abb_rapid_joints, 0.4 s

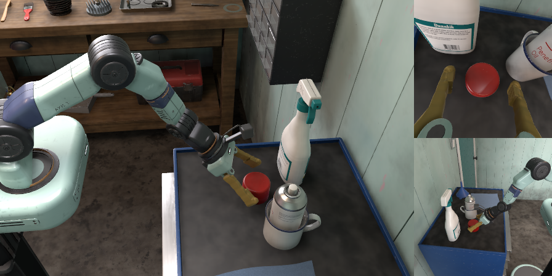R joints -13 56 98 -129 25 -28, 518 32 47, 69 -17 -71, -25 -97 0, 100. Torso joints 877. Camera 365 -501 722, 6 71 -70, 100 -9 0
MoveAbsJ [-13.1,55.9,98.5,-128.7,24.6,-28.4], vmax, fine, tool0;
g_MoveTo 100.0;
Set_torso [876.6];

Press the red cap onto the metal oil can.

MoveAbsJ [-12.2,62.2,91.2,-128.5,23.7,-29.6], vmax, fine, tool0;
g_MoveTo 61.0;
